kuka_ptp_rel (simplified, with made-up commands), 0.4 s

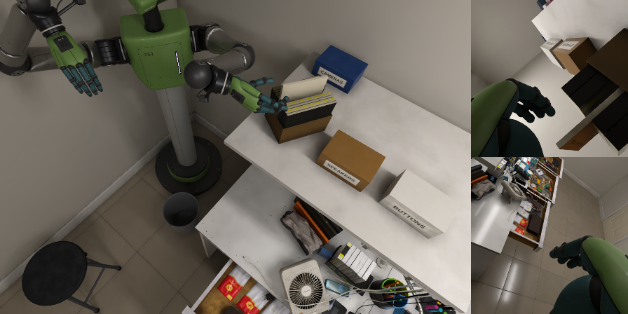R joints 131 49 -69 95 -74 105 -148, 414 -216 1449, 0 0 -100, 92 40 0, 96, tips 15 -12 123, 21 106 124, 4 106 125, -13 107 122, -28 104 102. L joints 114 13 -75 53 10 -115 -32, 634 297 1484, -22 97 -13, -96 -19 22, 56, tips 12 -11 124, 21 -78 126, 4 -86 125, -13 -86 121, -39 -123 85. Camera 1136 29 2094, -47 15 -87, 26 96 3

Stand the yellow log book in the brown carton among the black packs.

L: PTP_REL {A1 7.65, A2 -8.35, A3 -11.86, A4 -8.15, A5 13.76, A6 0.07, A7 4.41}
L: GRIP(55.7)
